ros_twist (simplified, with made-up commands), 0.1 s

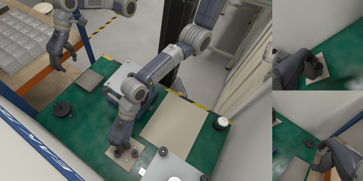R 535 -205 173, 0 9 -100, 100 -1 0, 52, tips 15 13 125, 24 80 126, 6 80 125, -10 40 66, -22 39 60. L 645 130 41, 0 0 -100, -99 -12 0, 12, tips 15 -27 124, 15 -65 125, 7 -44 70, -10 -40 62, -21 -40 56. Base. Camera 761 305 691, -44 -32 -84, -56 83 -2

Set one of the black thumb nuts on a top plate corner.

right_twist: {linear: {x: 0.000, y: 0.000, z: 0.000}, angular: {x: 0.00, y: 0.00, z: 0.00}}
right_gripper: {position: 0.052}
right_thumb: {thumb_x: 0.000, thumb_y: 0.000, thumb_z: 0.000}
right_index: {index_x: 0.000, index_y: 0.000, index_z: 0.000}
right_middle: {middle_x: 0.000, middle_y: 0.000, middle_z: 0.000}
right_ring: {ring_x: 0.000, ring_y: 0.000, ring_z: 0.000}
right_little: {little_x: 0.000, little_y: 0.000, little_z: 0.000}
left_twist: {linear: {x: -0.071, y: -0.033, z: 0.193}, angular: {x: 0.00, y: 0.00, z: 0.00}}
left_gripper: {position: 0.000}
left_thumb: {thumb_x: 0.000, thumb_y: 0.000, thumb_z: 0.000}
left_index: {index_x: 0.000, index_y: 0.000, index_z: 0.000}
left_middle: {middle_x: 0.001, middle_y: -0.001, middle_z: -0.019}
left_ring: {ring_x: 0.001, ring_y: 0.001, ring_z: -0.018}
left_little: {little_x: -0.007, little_y: -0.001, little_z: -0.010}
cmd_vel: {linear: {x: 0.000, y: 0.000}, angular: {z: 0.00}}
